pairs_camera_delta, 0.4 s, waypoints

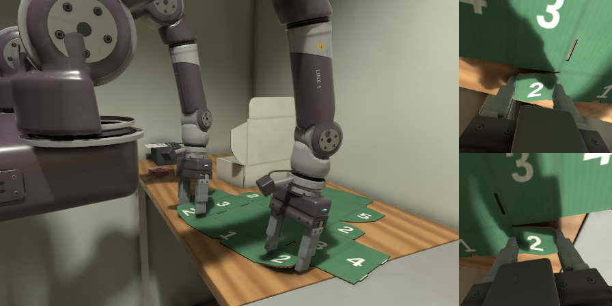R 106 185 599, -21 96 19, 64 28 -71, 63. L -96 136 825, -5 100 0, 66 3 -75, 63. Base. Camera 323, 1 -98 -20

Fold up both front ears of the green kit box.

R: position x=-40 y=+8 z=-41 rotation rx=+0.6 ry=+2.8 rz=+1.3 grip=-1 | L: position x=-25 y=+5 z=-35 rotation rx=-0.2 ry=+2.4 rz=+0.1 grip=-1
